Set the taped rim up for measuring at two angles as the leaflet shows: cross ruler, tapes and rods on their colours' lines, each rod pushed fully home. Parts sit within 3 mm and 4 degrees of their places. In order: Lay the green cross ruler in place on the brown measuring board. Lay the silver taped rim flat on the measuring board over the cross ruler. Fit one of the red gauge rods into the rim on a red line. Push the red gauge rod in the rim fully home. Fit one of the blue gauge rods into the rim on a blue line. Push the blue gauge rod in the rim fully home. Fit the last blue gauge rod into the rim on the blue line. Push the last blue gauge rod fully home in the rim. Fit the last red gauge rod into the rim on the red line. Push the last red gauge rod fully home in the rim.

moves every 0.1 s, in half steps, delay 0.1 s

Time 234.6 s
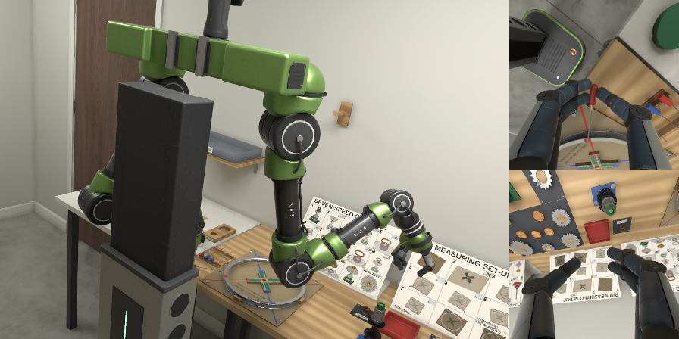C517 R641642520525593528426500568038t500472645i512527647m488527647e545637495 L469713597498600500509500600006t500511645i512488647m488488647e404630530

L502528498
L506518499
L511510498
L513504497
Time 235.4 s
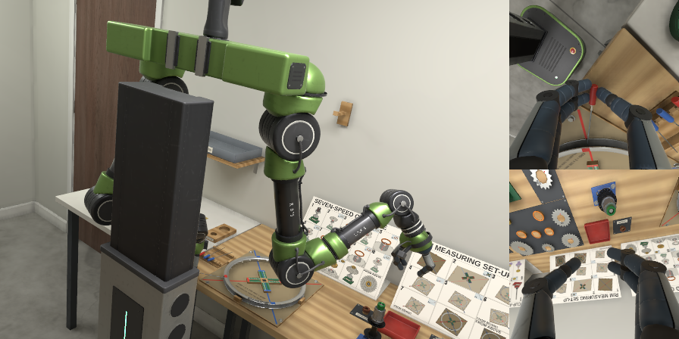C517 R641642520525593528426500568038t500472645i512527647m488527647e545637495 L473718596497600500507500600006t500511645i512488647m488488647e406632534

L502500498
hold
Lt500493497m500507496
hold
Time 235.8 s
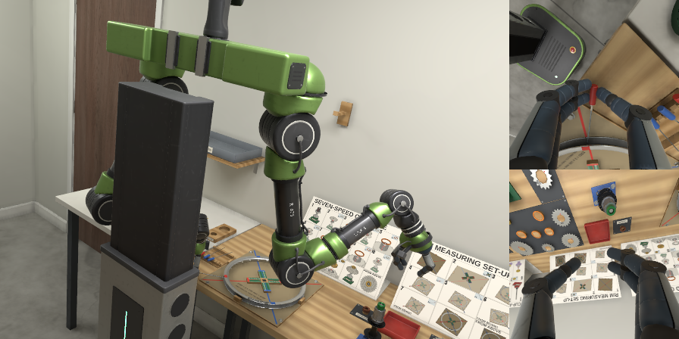C517 R641642520525593528426500568038t500472645i512527647m488527647e545637495 L474718596498600500507500600006t500511645i512488647m488488647e406632534

hold
hold
hold
L500500498
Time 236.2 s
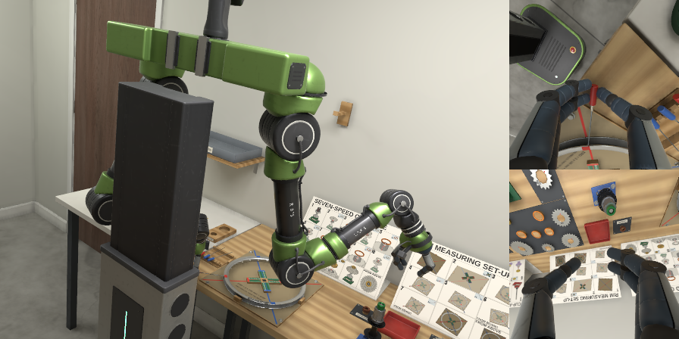C517 R641642520525593528426500568038t500472645i512527647m488527647e545637495 L474718596498600500507500600006t500512645i512488647m488488646e406632534

L502500498
L506498499
L506498499
L509498498
L509500498
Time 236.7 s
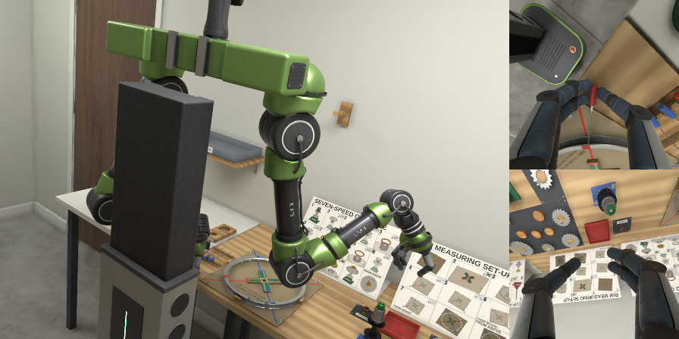C517 R641642520525593528426500568038t500472645i512527647m488527647e545637495 L475718596498600500507500600006t500512645i512488647m488488646e407632535

L509500498t500492497m500506498
L506500499
L504500499
hold
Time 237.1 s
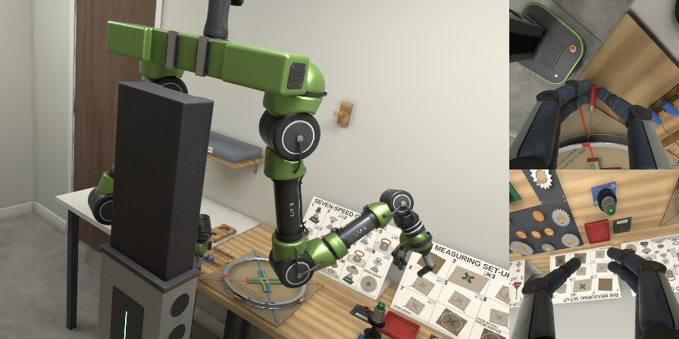C517 R641642520525593528426500568038t500472645i512527647m488527647e545637495 L476718596497600500507500600006t500512645i512488646m488488646e407633537

hold
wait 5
L502498498
L509498498
L519496498502502502500
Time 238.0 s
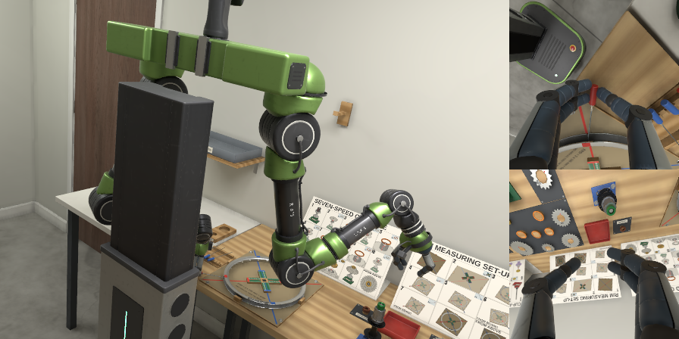C517 R641642520525593528426500568038t500472645i512527647m488527647e545637495 L477718596498600500507500600006t500512645i512488646m488488646e407633537

L527498498
L535498500502506502500
L541498501500506502500
L547498502500508500500
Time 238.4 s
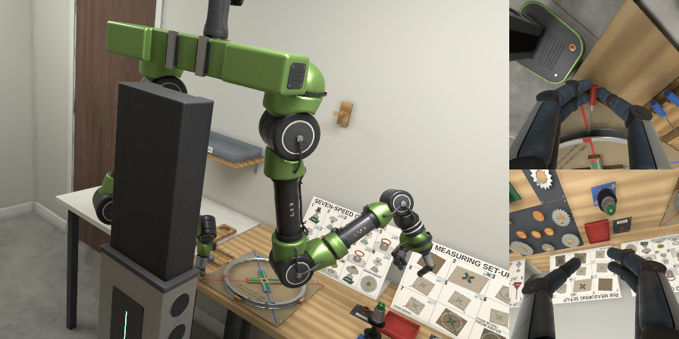C517 R641642520525593528426500568038t500472645i512527647m488527647e545637495 L483718596496600501510500600006t500512645i512488646m488488646e410634541

L547500500498508498500
L546502498499508496500
L542502497497510493500
L533504499498510491500
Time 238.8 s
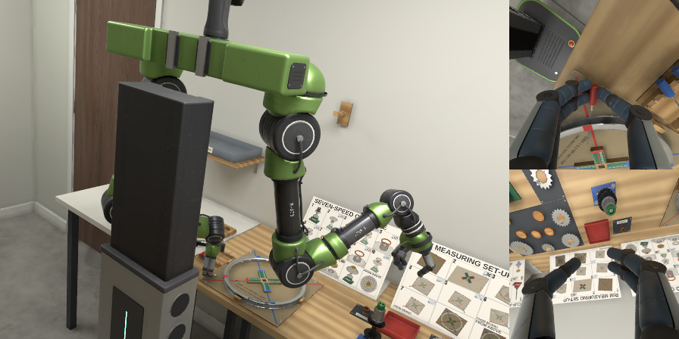C517 R641642520525593528426500568038t500472645i512527647m488527647e545637495 L491718596497600500514500599006t500512645i512488646m488488646e415636545

L527502500498510489500
L518502500500508492500
L514500501499506494500
L506500499499504496500
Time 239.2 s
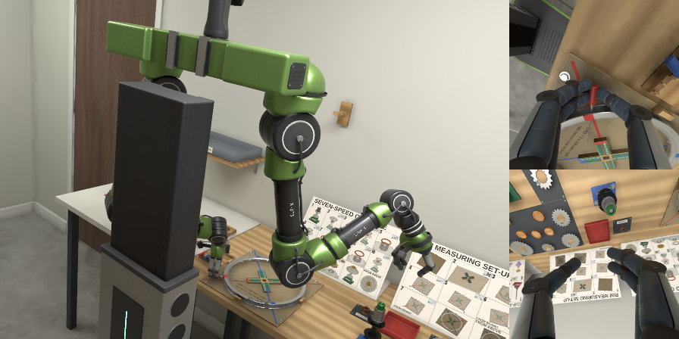C517 R641642520525593528426500568038t500472645i512527647m488527647e545637495 L496719596502600499520500598006t500512645i512488646m488488646e416636545

L502500500
hold
hold
hold
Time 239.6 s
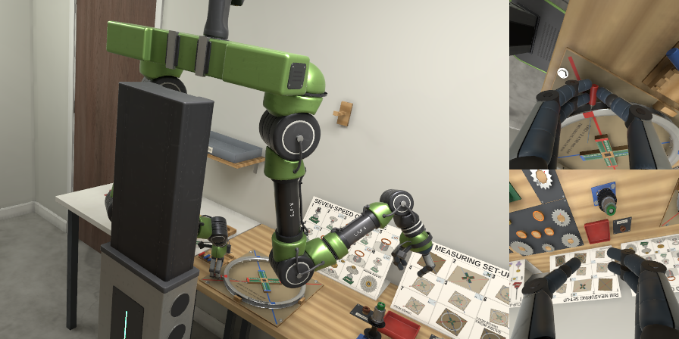C517 R641642520525593528426500568038t500472645i512527647m488527647e545637495 L496719596503600499521500598006t500512645i512488646m488488646e416636545

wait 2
L500498498
L502500498
L505500497
L507500495502500500500
L507500495
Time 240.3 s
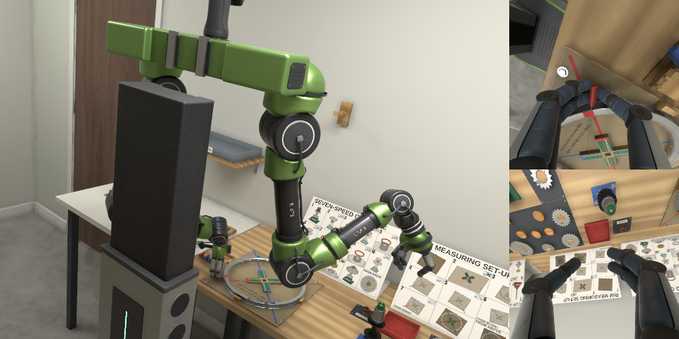C517 R641642520525593528426500568038t500472645i512527647m488527647e545637495 L497719595503600499521500598006t500512645i512488646m488488646e416637545

L509500496
L509500498
L507500497
L505500497
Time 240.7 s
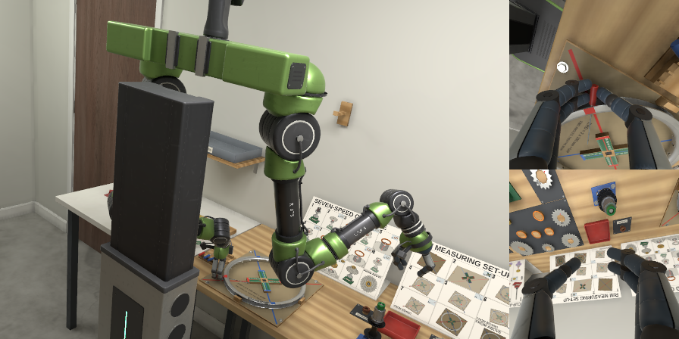C517 R641642520525593528426500568038t500472645i512527647m488527647e545637495 L499719595503600500521500598006t500512645i512488646m488488646e417637546

L504498499500498500500
L504498499500494500500
L502500498500490498500i500507497m500505499
L501500496500486498500
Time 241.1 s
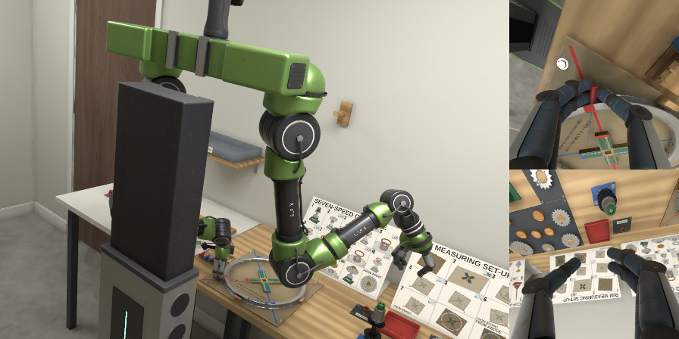C517 R641642520525593528426500568038t500472645i512527647m488527647e545637495 L500719595503600500518500598006t500512645i512488646m488488646e418637547

L499500496500484500500
L497498493500482500500
L497498493500482500500
L497500493500482500500
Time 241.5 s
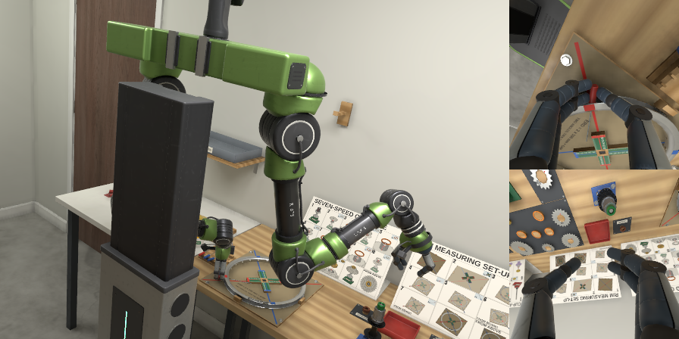C517 R641642520525593528426500568038t500472645i512527647m488527647e545637495 L500719594503600500507499600007t500512645i512489646m488488647e419637548

L499500494500484500500
L499500494500486500500
L499500494500488500500t500494498i500505498m500505498
L499500496500490500500t500498499i500502499m500502499
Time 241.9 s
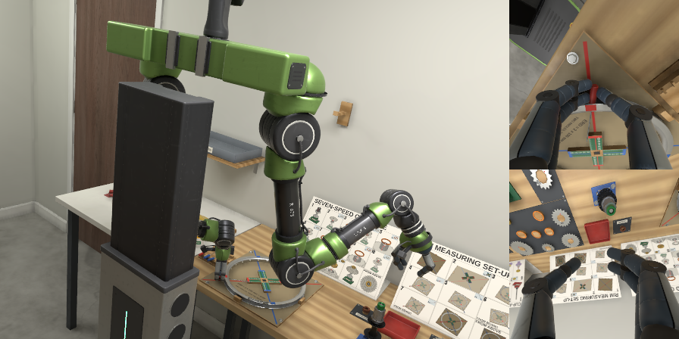C517 R641642520525593528426500568038t500472645i512527647m488527647e545637495 L499719593503600501499499600007t500512645i512488646m488488647e420638549

L499500496t500501500i500499500m500499500
L498500498498496500500t500502500i500498500m500497500
L494500499496498499500t500503500i500497500m500496500
L488498499490498500500t500504500i500496500m500496500
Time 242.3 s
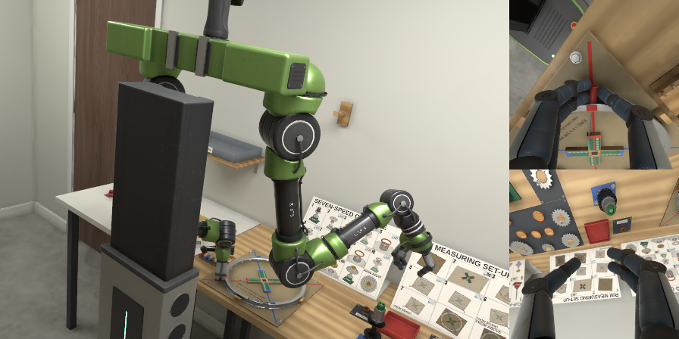C517 R641642520525593528426500568038t500472645i512527647m488527647e545637495 L499719593503600500496500600011t500514645i512486646m488486646e420638549

L482498500486500499500
L475498501482500498500t500503500m500499500
L471498500480502498500
L473498500482500498500
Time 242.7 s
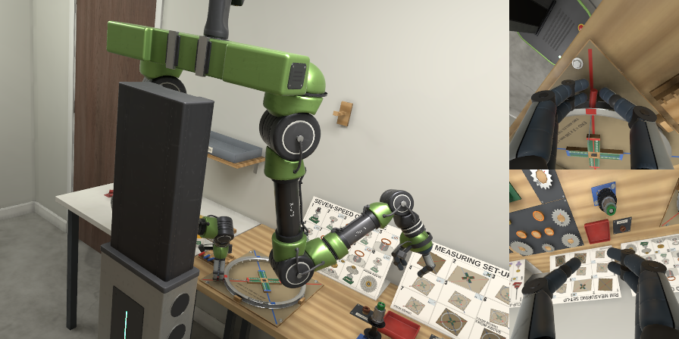C517 R641642520525593528426500568038t500472645i512527647m488527647e545637495 L496719593504599490496510599016t500517645i512484646m488483647e419637546

L478498499484500498500
hold
Li500501500
hold
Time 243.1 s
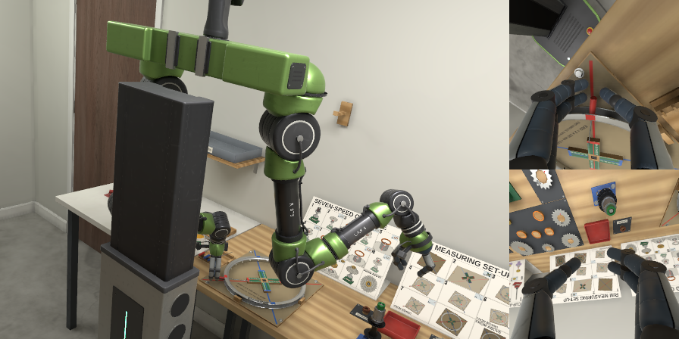C517 R641642520525593528426500568038t500472645i512527647m488527647e545637495 L494718593504599483496517598016t500517645i512484646m488483647e419637545

L498500500
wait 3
L497500497500498502500
L497500493500496502500
L499500487499492504500t500500501
L502500482499488504500
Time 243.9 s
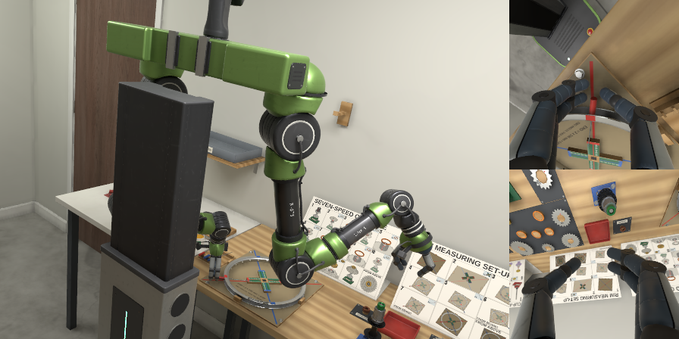C517 R641642520525593528426500568038t500472645i512527647m488527647e545637495 L493718592503599483495517598016t500517645i512484646m488483647e419637545

L506500481499486504500
L508500481499486504500
L509500486
L508500490498494502500
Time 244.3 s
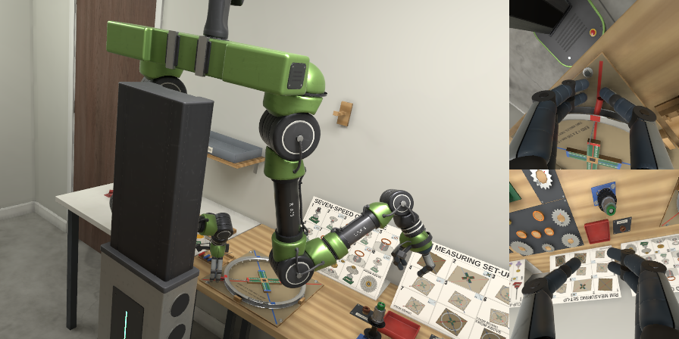C517 R641642520525593528426500568038t500472645i512527647m488527647e545637495 L495718589502599483486517598016t500517646i512484646m488483647e420637547

L507500495
L504500499
L504502501
Lt500500499
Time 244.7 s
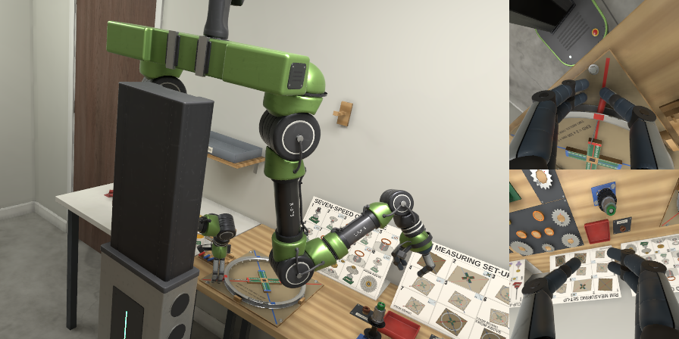C517 R641642520525593528426500568038t500472645i512527647m488527647e545637495 L496718588502598483485518597016t500516646i512484646m488483647e421638548

L502502502
L501502504t500501500
L501502506
L501500506
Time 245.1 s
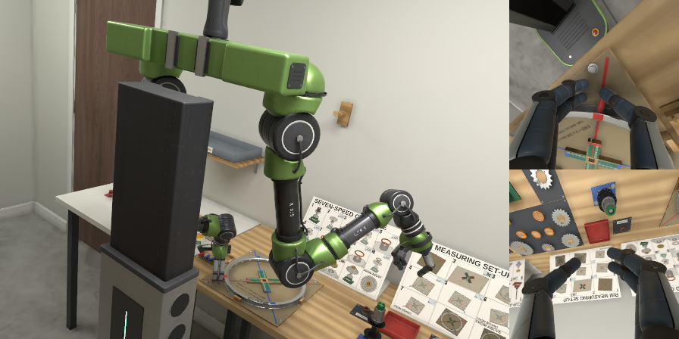C517 R641642520525593528426500568038t500472645i512527647m488527647e545637495 L496718589502598482485518597015t500515644i512484646m488483647e422638548

Lt500502501
L500500500t500503501
L501500496
L502500492t500503501
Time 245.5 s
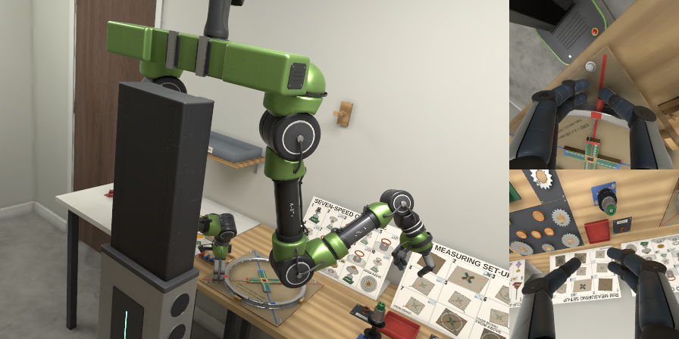C517 R641642520525593528426500568038t500472645i512527647m488527647e545637495 L497718589502598483485518597015t500516645i512484646m488483647e422638548

L502502490t500503501
L502502490
L500502490
L498500489
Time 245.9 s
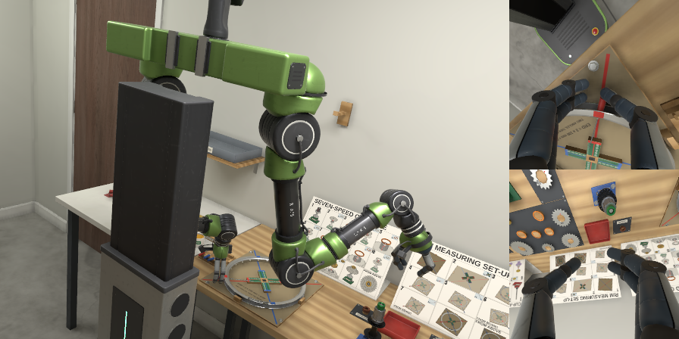C517 R641642520525593528426500568038t500472645i512527647m488527647e545637495 L497718588502599483485517597017t500518645i512484646m488483647e422638548

L496500491
L495498495t500500501
Lt500499500
L496496499
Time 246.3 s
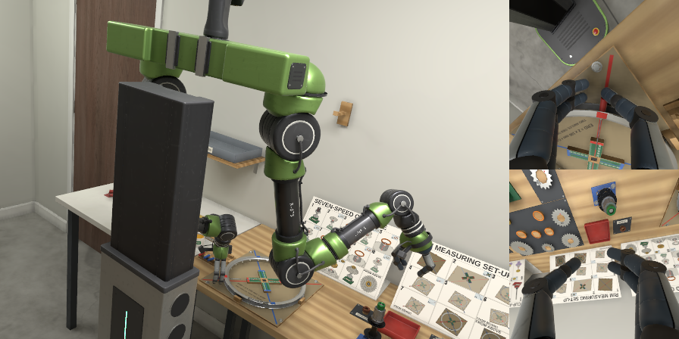C517 R641642520525593528426500568038t500472645i512527647m488527647e545637495 L497718587502598483485517597018t500518646i512484646m488483647e421638548

L500496498t500499500
Li500499500
L502498500
L502500500
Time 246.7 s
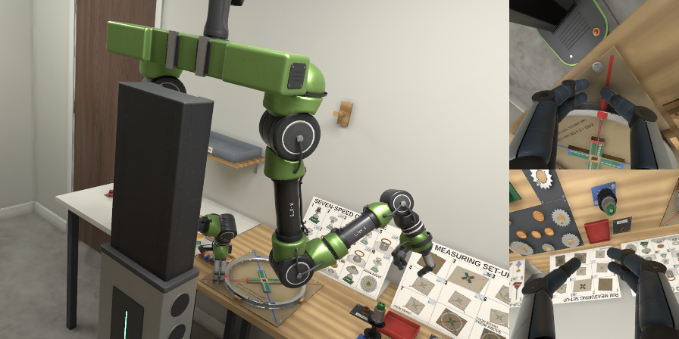C517 R641642520525593528426500568038t500472645i512527647m488527647e545637495 L497718587502598482485518597017t500518646i512484646m488483647e421638548

hold
Lt500501499
hold
hold
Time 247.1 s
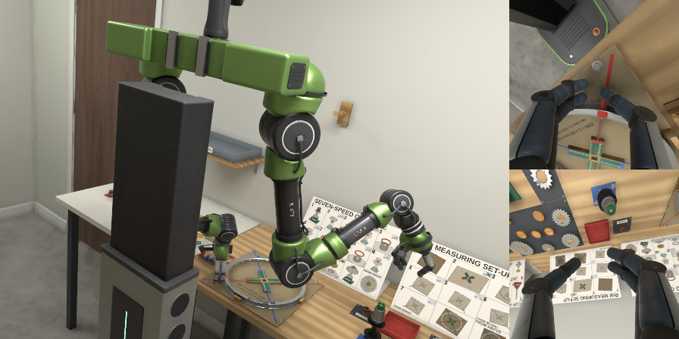C517 R641642520525593528426500568038t500472645i512527647m488527647e545637495 L497718587502598482485518597018t500518645i512483646m488483647e421638548

L500500500
hold
hold
hold
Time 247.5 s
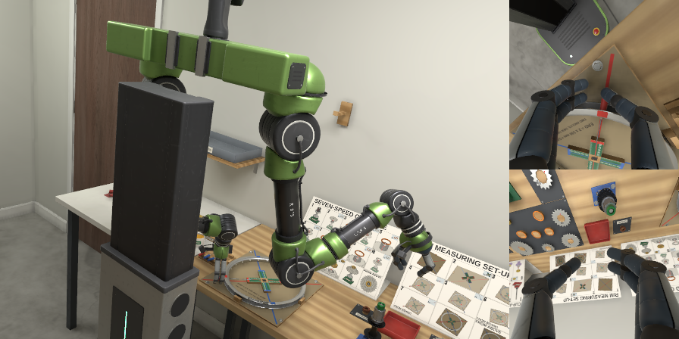C517 R641642520525593528426500568038t500472645i512527647m488527647e545637495 L497718587502598482485518597018t500518645i512483646m488483647e421638548

L498500500t500500501
L496498499
L492498498
L488494497t500499500
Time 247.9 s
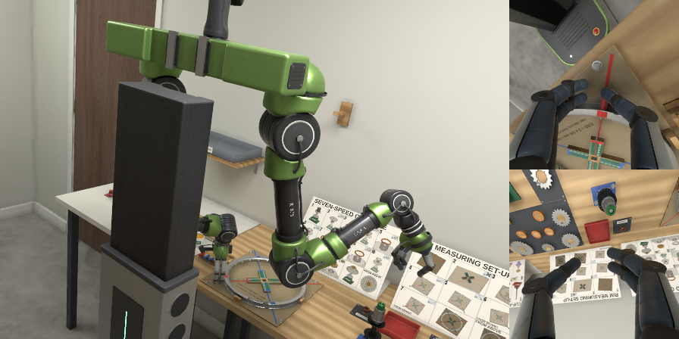C517 R641642520525593528426500568038t500472645i512527647m488527647e545637495 L497718587502598482485518597018t500518646i512483646m488483647e421638548

L487490501
L488482508
L493476515
L496472520
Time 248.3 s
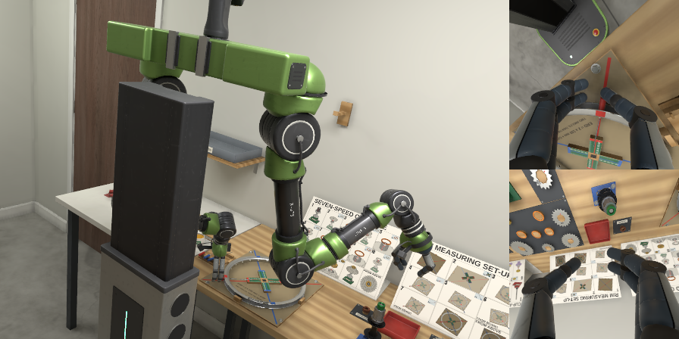C517 R641642520525593528426500568038t500472645i512527647m488527647e545637495 L495715589502598482485518597018t500518646i512483646m488483647e420637547

L497476522
L500480520
L499488514
hold
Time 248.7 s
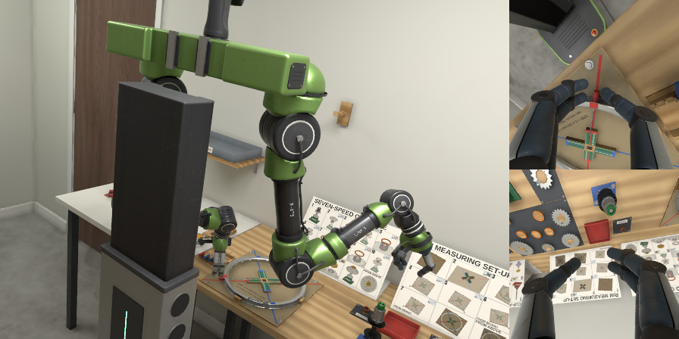C517 R641642520525593528426500568038t500472645i512527647m488527647e545637495 L495711592502598482485518597018t500518646i512483646m488483647e421638546

hold
hold
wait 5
L496494509502490500500t500501500i500499500m500499500
L492488525504480501500
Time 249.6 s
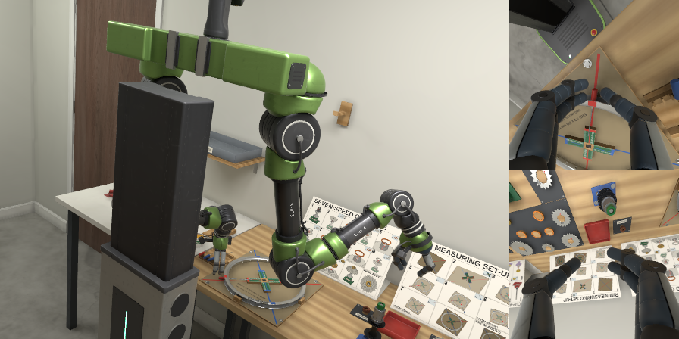C517 R641642520525593528426500568038t500472645i512527647m488527647e545637495 L495711593502598483484518597018t500518646i512483646m488483647e421638546

L490478545508466502500
L486474562510454502500t500501500i500499500
L484472582513440505500
L480474598515430507500
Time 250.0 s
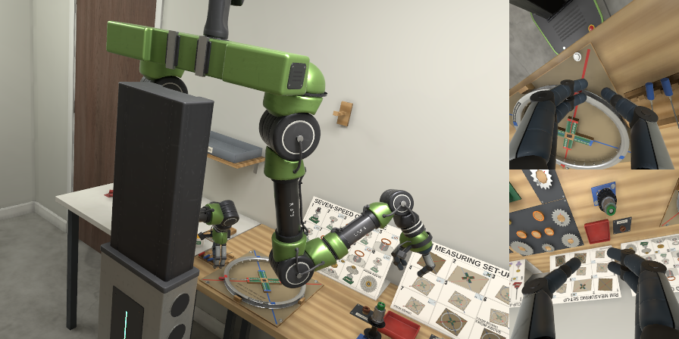C517 R641642520525593528426500568038t500472645i512527647m488527647e545637495 L494707603505599489460512591020t500519646i512482646m488482647e426638547

L482480600514428509500
L483486595514432511500
L485494579510442510500
L488498561508456510500
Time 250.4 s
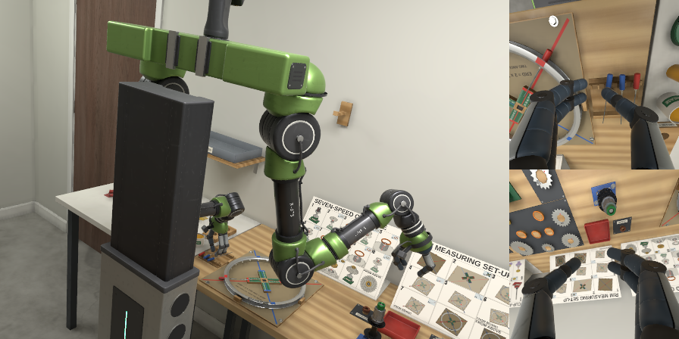C517 R641642520525593528426500568038t500472645i512527647m488527647e545637495 L491705620502600498427503568020t500519646i512482646m488482647e436639554

L492500535505472505500
L495498515
hold
hold
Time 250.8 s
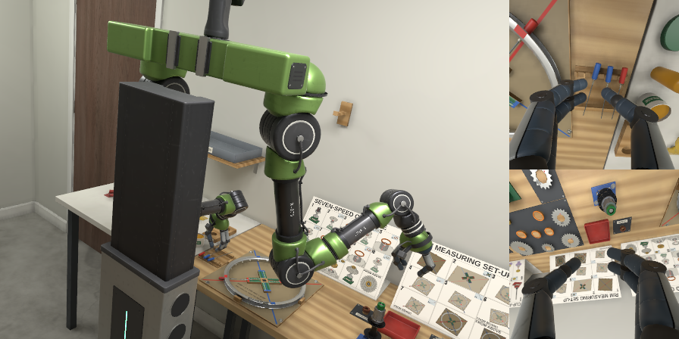C517 R641642520525593528426500568038t500472645i512527647m488527647e545637495 L490705624500600500419500558020t500519646i512482646m488482647e440639557

hold
hold
hold
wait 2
L510502512504504499500
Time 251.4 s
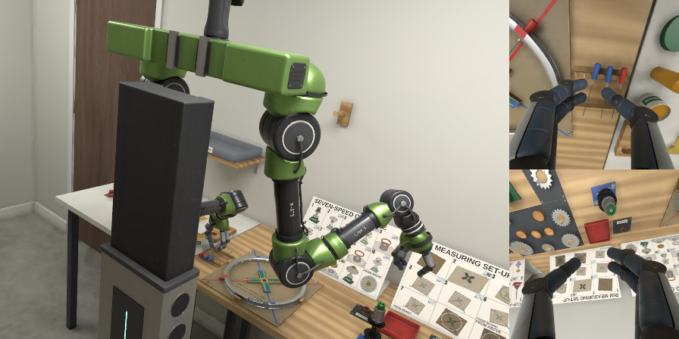C517 R641642520525593528426500568038t500472645i512527647m488527647e545637495 L490705624500600500419500558020t500519646i512482646m488482647e440639557

L520506529509506498500
L539510554517510498500
L552514571523514497500
L565518586530518494500
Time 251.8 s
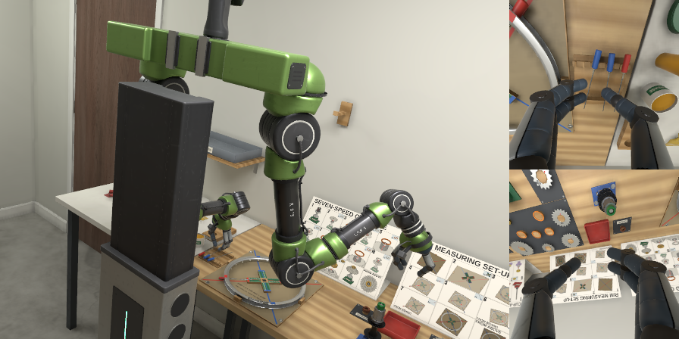C517 R641642520525593528426500568038t500472645i512527647m488527647e545637495 L496706632501600508422496562020t500519646i512482646m488482647e444639561

L568522591530520492500
L560528581528518492500
L549532566522514493500
L530534541515508495500
